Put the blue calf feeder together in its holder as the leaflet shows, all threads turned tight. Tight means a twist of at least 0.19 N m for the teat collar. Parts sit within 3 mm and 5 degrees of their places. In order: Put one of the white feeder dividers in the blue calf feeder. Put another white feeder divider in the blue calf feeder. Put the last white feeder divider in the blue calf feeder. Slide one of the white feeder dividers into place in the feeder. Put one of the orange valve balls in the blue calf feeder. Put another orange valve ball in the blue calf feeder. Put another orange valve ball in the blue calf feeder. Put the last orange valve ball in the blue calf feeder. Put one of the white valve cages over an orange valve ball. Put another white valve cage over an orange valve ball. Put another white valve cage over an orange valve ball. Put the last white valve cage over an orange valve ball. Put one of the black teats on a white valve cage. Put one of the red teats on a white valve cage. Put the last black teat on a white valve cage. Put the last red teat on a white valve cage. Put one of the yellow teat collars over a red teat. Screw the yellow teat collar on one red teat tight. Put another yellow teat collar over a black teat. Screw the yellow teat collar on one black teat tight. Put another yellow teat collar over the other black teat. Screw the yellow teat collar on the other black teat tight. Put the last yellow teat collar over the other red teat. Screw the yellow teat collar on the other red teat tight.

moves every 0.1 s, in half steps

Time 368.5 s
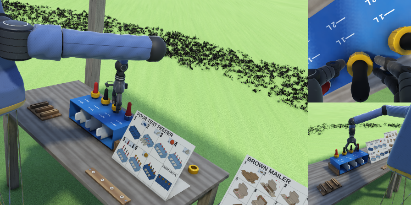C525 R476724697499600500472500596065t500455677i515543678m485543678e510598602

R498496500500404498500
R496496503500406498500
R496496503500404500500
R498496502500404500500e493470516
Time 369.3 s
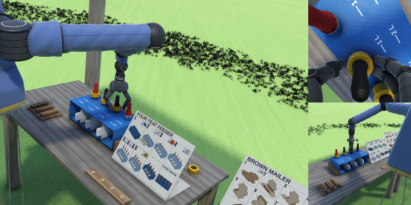C525 R475725697500600500402499481065t500455677i515543678m485543678e508586608

R496494501500402498500
R496496501502400498500e487470520
R494498499500398500500
R496496499500398500500
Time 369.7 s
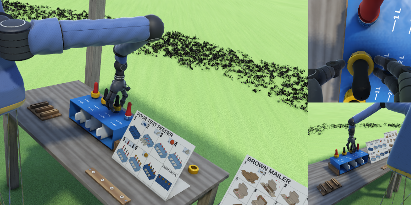C525 R475724698500600500442500418065t500455677i515543678m485543678e505578612

R496498499500400500500e487470517
R496496499500400500500
R493494497500400500500
R495496497500398500500e485468517
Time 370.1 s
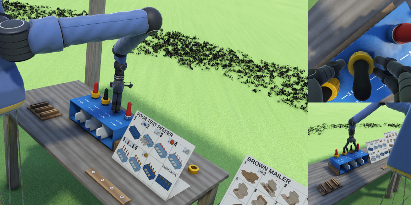C525 R474724697500600500515500401065t500455677i515543678m485543678e502571615

R495498497500398500500
R497496496500400500500
R497498496500400500500e479468522
R498496498500400500500
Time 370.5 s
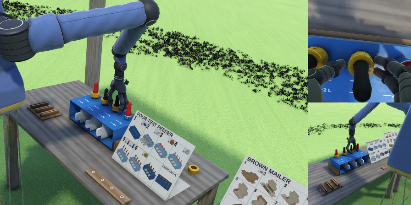C525 R474724697500600500573500432065t500455677i515543678m485543678e498563620

R498496498500398500500
R499498496500404500500
R499496496500428500500e500502500
R498496498500452500500t500505500i500495500m500495500e518528485
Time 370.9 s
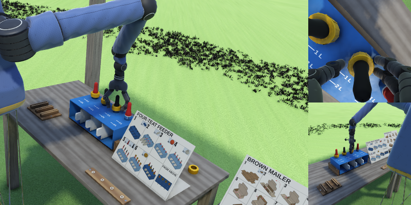C525 R474724696500600500600500498064t500456677i515543678m485543678e494558623

R500498498500472500500e520532484
R498498498500486500500t500505500i500495500m500495500
Rt500505500i500495500m500495500e506514497
Rt500505500i500495500m500495500
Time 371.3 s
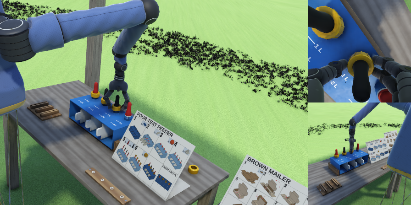C525 R475724696500600500600500508053t500462677i515537678m485537678e497561620

Rt500506500i500499500m500495500
Rt500502499i500498499m500498499
Rt500507498i500494498m500494498
R498498500500506500500t500511497i500489498m500490498e508518497
R496496501500524500500t500514496i500488497m500488497e523542480
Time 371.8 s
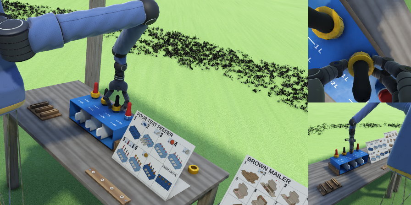C525 R475724696500600500600500506050t500464676i515537678m485536678e498563620

R496496501502546500500i500489498m500489498e533562468
R496496501502572500500i500488498m500488498
R496496501500592500500
R496496503500598500500t500514497m500489498
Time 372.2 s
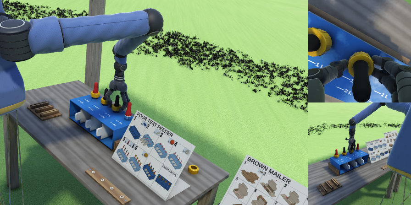C525 R474725697500600500590500456049t500464676i515536678m485535678e504573614

R496496503500598500500
R496496503500600500500
R496496503500600500500e508534490
R496496501500600500500
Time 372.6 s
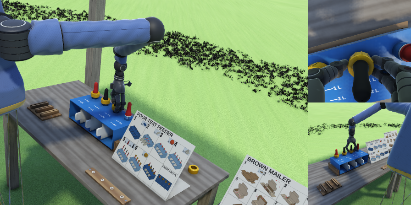C525 R474725697500600500536500407049t500464677i515536678m485535678e506581611

R496496501500600500500
R498496500500600500500
R498496500500600500500e508532488
R498496500500600500500
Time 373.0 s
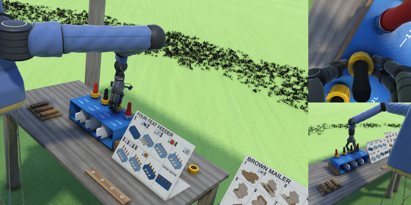C525 R475725697500600500470500405049t500464677i515536678m485535678e508588608

R498498500500600500500
R498496500500596500500e505526493
R498496500500590500500
R498496500500590498500
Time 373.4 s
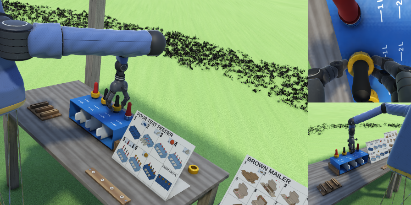C525 R475725697500600500410500457049t500464677i515536678m485535678e509594605

R498496500500594500500e502516498
R498496498500598500500
R498496498500598500500
R498496498500596500500e503528491
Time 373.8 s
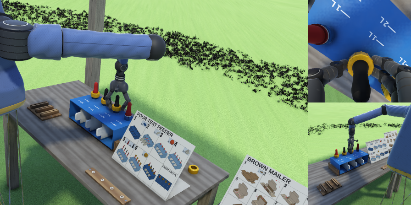C525 R476725697500600500404500528049t500464677i515536678m485535678e510598603

R498496498500596500500
R496496499500596500500
R496496499500596500500e501526494
R496498499500596500500
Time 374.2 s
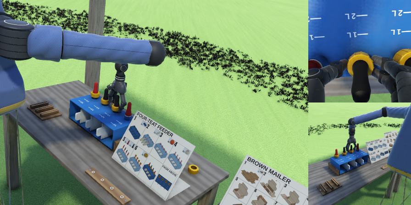C525 R476725697500600500446500584049t500464677i515536678m485535678e511603602

R496496499500590500500e500504500
R496496499500580500500e500486502
R496496499500570500500
R496496499500560500500e500498500
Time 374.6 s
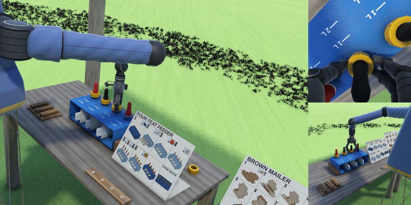C525 R475725696500600500505500600049t500464677i515535678m485535678e511603601

R496496499500550500500
R496496499500542500500e500502500
R496496499500536500500
R496496499500528500500
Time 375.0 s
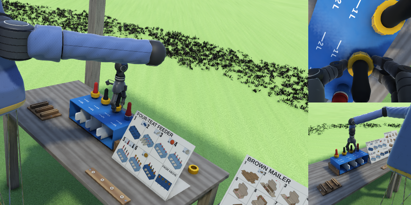C525 R475725696499600500537500593049t500464677i515535678m485535678e511603601

R498498500500520500500
hold
R498496498
hold
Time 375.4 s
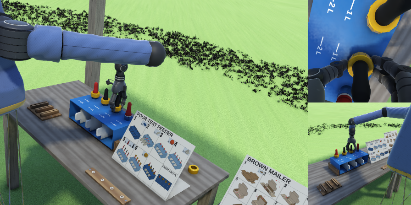C525 R475725696499600500544500590048t500464677i515534678m485535678e511604601

hold
Rt500507498i500495499m500494499
Rt500501500i500500501m500500501
Rt500498500i500502500m500502500
Rt500497500i500503500m500503500
Rt500496499i500503499m500504499
Rt500493500i500507500m500507500
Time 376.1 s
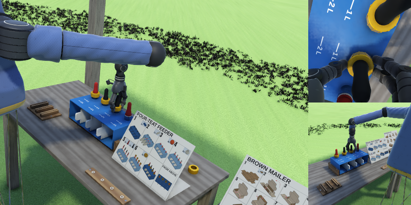C525 R475725696499600500545500589055t500461677i515538678m485538678e511604601

Rt500490500i500510500m500510500
Rm500508500
hold
hold
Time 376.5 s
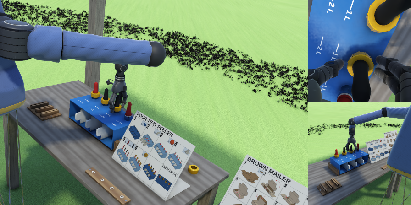C525 R475725696499600500545500589073t500452677i515547678m485547678e511604601

R498488500e499490504
R498474500e499464508
R498450498e502450502
R497424496e505448495
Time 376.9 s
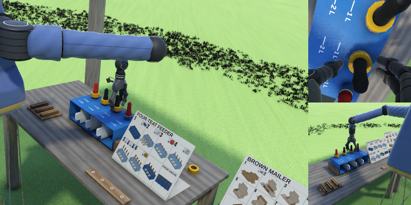C525 R475722696499600500545500589074t500451677i515547678m485548678e511597601

R505404493500498498500e507448484
R516402485500492500500e510450474
R534412476500486500500e509434468
R553432464498478500500e512428453
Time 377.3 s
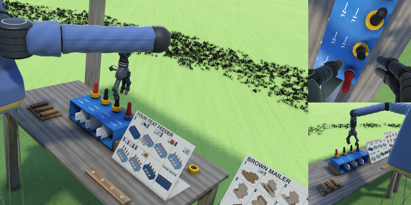C525 R480700694500600501540499592074t500451677i515548678m485548678e513583595

R569456452498472500500e512436443
R580470446500468500500e512442439
R581490443500466500500e512470441
R585502443498466500500e514492441
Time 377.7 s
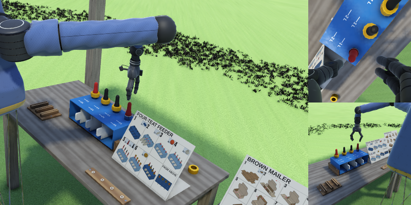C525 R497694682499600501517499599074t500451677i515548678m485548678e516571581

R583508443498466498500
R583514443500466498500
R583516443500466498500e511510447
R583518443500466498500
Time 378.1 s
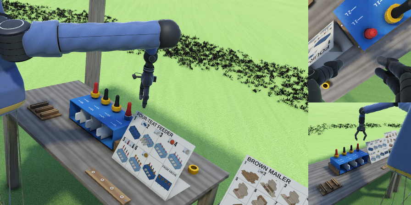C525 R516697669499600500491500600074t500451677i515548678m485548678e519572568

R581518443500466500500
R581518443500466500500
R583516443500466498500
R581516443500466498500
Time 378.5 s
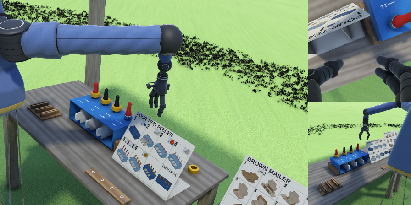C525 R535702657499600500465500594074t500451677i515548678m485548678e521575557

R583518443500466498500
R583518443502466498500e502508475
R583516443502464498500e502510477
R583516443500466498500e504530477
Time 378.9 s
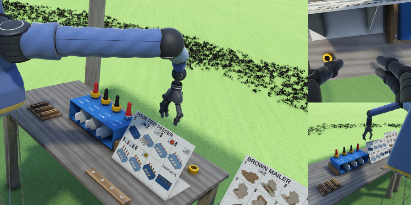C525 R554707644499600500441499581074t500451677i515548678m485548678e521576550

R582520445500466498500e504532485
R580526446500466498500e503528491
R580528446500468498500e503540495
R576536446500468498500
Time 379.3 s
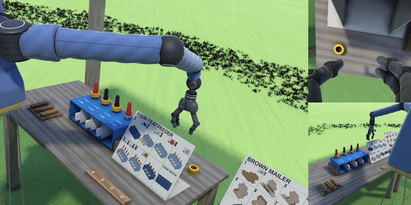C525 R571712634499600500425499566074t500451677i515548678m485548678e522583546

R570548449500470498500
R567556456502472498500
R558570459501476496500
R547580467501480496500
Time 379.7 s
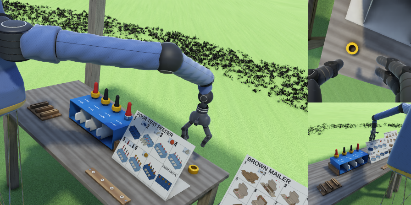C525 R588726622499600500411499546074t500451677i515548678m485548678e522590549

R534586476500484498500
R522588484500490498500
R510576490502494498500
R503556493e494560523
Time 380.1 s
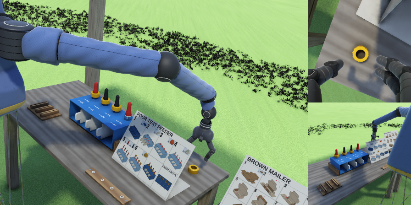C525 R595745618499600500407499538074t500451677i515548678m485548678e522602556

R497528496e496548515
R496508499
R494498499500500498500
R494496501
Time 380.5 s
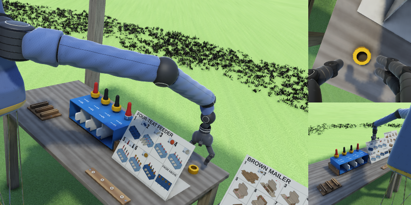C525 R595749618499600500407499537074t500451677i515548678m485548678e521606556

hold
hold
R496506499
R494520499
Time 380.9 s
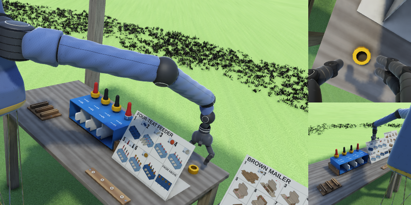C525 R595750618500600500407500537074t500451677i515548678m485548678e521607556

R489536498
R490548500
R492552499
R494544499
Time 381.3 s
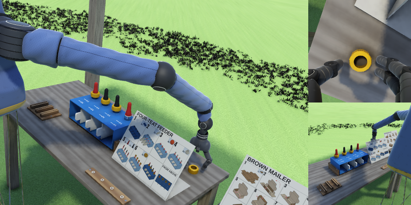C525 R594760618499600500407500537074t500451677i515548678m485548678e520613560

R496528499
R496512499
R498500498
hold
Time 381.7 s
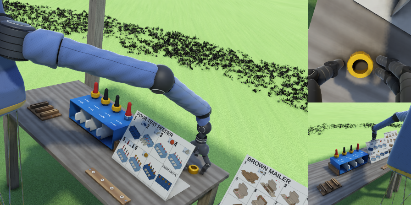C525 R594765618500600500407500537074t500451677i515548678m485548678e519616561

hold
hold
Rt500505500i500495500m500495500
hold
Rt500505500m500495500
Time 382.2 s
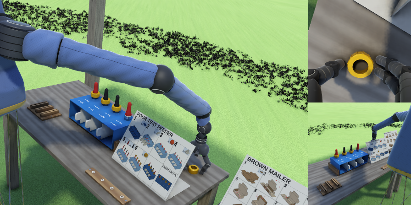C525 R594765618500600500407500537068t500454677i515545678m485545678e519617561

Rt500505500i500495500m500495500
Rt500505500i500495500m500495500
Rt500505500i500495500m500495500
Rt500505500i500495500m500495500
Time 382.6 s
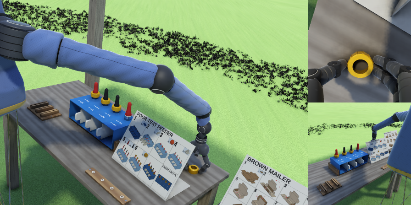C525 R594765618500600500407500537058t500460677i515540678m485540678e519617561

Rt500505500i500494500m500494500
Rt500505500i500494500m500494500
Rt500501500i500499500m500494500
Rt500502499i500498499m500499499
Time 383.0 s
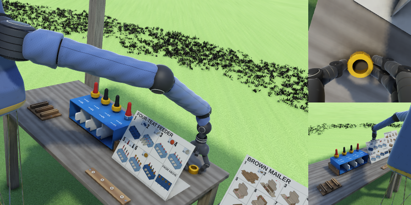C525 R594765618500600500407500537050t500463677i515537679m485535679e519617561

R496498499t500512497i500491498m500492498
Rt500523493i500483496m500484496
Rt500530490i500477494m500478494
hold
Ri500476493m500477493
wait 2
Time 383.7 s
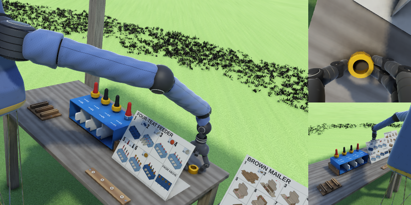C525 R594765618500600500407500537046t500466676i515536678m485534678e519617561

R498480498
R498462498
R496432499
R494412499
